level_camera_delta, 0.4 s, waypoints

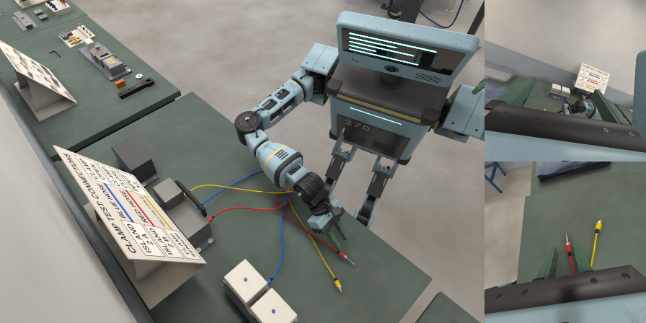R 269 950 472, 49 72 -49, -70 0 -71, 31. L 569 502 575, -80 7 -59, -59 -17 79, 110. Base. Camera 1025, -3 76 65, 100 4 0

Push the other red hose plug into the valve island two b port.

R511548486500502500500 L500500500 B500500500
